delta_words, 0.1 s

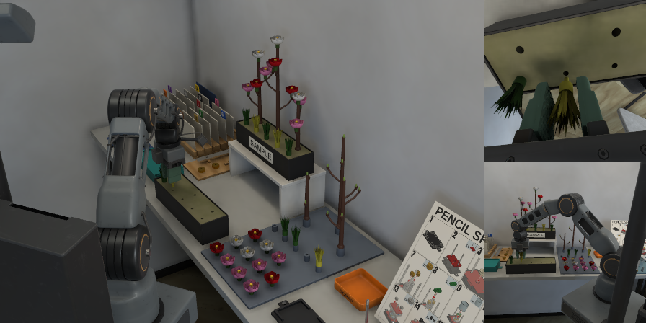R -236 901 1577, 0 100 0, 52 0 -85, 26. Camera 1816, -2 48 88, 100 3 0

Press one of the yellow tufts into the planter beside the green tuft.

R down 7 close 26
